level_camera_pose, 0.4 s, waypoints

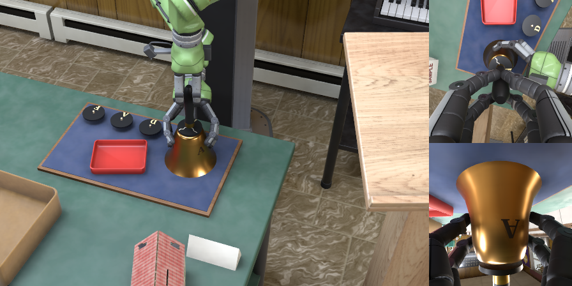R -48 994 1017, -3 58 -81, 100 0 -4, 79, tips 18 -48 146, 18 47 146, -18 40 146, -18 -41 146. L -49 855 1018, 0 100 0, 1 0 100, 0, tips 18 8 145, 18 -7 146, -18 -7 146, -18 7 145. Base. Camera 1065, 1 70 71, 100 -1 0
R488748504497558419600500496079t500500500i500500500m500500500r500500500 L488714504500600500501500600000t500500500i500500500m500500500r500500500 B500500500

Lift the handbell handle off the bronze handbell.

R488749504497558418600500496065t500522497i500463494m500468492r500534492 L488713504500600500574500567014t500506501i500493501m500493501r500507501
